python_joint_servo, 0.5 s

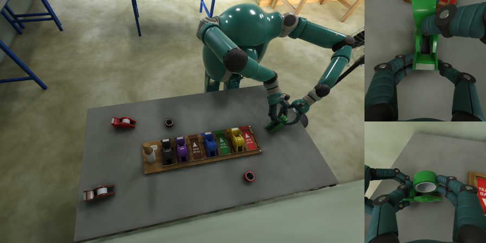R joints 112 24 -105 107 35 -65 -156, 505 106 105, 74 27 -61, 34 -94 0, 44, tips 0 -31 145, 12 30 146, -12 31 146. L joints 70 74 -76 105 -69 32 -131, 489 166 39, 24 -64 -73, -94 -35 0, 38, tips 0 28 145, 12 -28 146, -12 -28 146. Torso joints 474. Base. Camera 872 -544 879, -49 12 -87, 18 98 3
right.servo_j([1.963, 0.413, -1.836, 1.865, 0.605, -1.136, -2.728])
right.gripper.move(0.044)
right.move_thumb(0.000, -0.031, 0.145)
right.move_index(0.012, 0.030, 0.146)
right.move_middle(-0.012, 0.031, 0.146)
left.servo_j([1.216, 1.292, -1.332, 1.829, -1.202, 0.564, -2.287])
left.gripper.move(0.038)
left.move_thumb(0.000, 0.028, 0.145)
left.move_index(0.012, -0.028, 0.146)
left.move_middle(-0.012, -0.028, 0.146)
torso.move(0.474)
base.move(0.000, 0.000, 0.000)

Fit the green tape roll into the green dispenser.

right.servo_j([2.081, 0.362, -1.955, 1.761, 0.825, -0.913, -2.756])
right.gripper.move(0.030)
right.move_thumb(0.000, -0.011, 0.139)
right.move_index(0.012, 0.014, 0.142)
right.move_middle(-0.012, 0.014, 0.142)
left.servo_j([1.215, 1.289, -1.333, 1.826, -1.202, 0.565, -2.289])
left.gripper.move(0.024)
left.move_thumb(0.000, 0.004, 0.137)
left.move_index(0.012, -0.008, 0.139)
left.move_middle(-0.012, -0.008, 0.140)
